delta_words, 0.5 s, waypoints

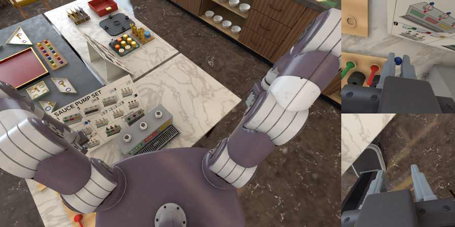R 394 623 388, 0 100 -1, 99 0 16, 48. L -441 803 222, 0 100 0, 76 0 65, 15. Base. Camera 1693, 0 89 47, 100 0 0

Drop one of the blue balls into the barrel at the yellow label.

R right 1 tipaway 0 L right 181 up 51 away 86 tipaway 0 close 3 B500500500
